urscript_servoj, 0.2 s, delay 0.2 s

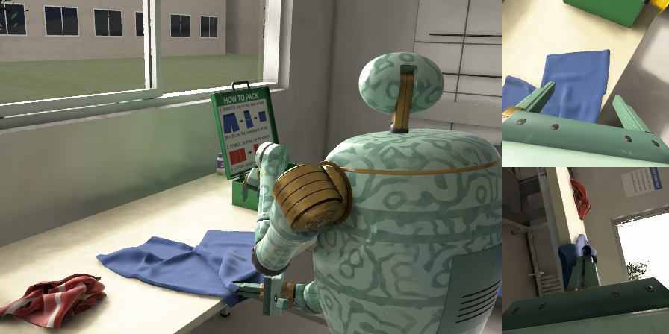R joints 9 -2 -55 81 51 12 -145, 402 173 20, 69 72 0, 1 0 100, 3. L joints 45 -12 -27 98 51 -130 28, 555 -10 182, 50 -23 -83, -71 -66 -24, 108. Torso joints 333. Base. Camera -586 802 684, 80 -54 -27, -55 -84 3
servoj([0.1629, -0.0334, -0.9563, 1.4081, 0.8846, 0.2145, -2.5360]) # right
rq_move(248) # right
servoj([0.7770, -0.2094, -0.4687, 1.7163, 0.8926, -2.2632, 0.4936]) # left
rq_move(5) # left
set_torso([0.333])
set_base([0.000, 0.000, 0.0000])

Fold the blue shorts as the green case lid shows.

servoj([0.1813, -0.0501, -0.9975, 1.3815, 0.8736, 0.2150, -2.5146]) # right
rq_move(255) # right
servoj([0.7760, -0.2100, -0.4685, 1.7191, 0.8932, -2.2653, 0.4944]) # left
set_base([0.002, 0.000, -0.0446])
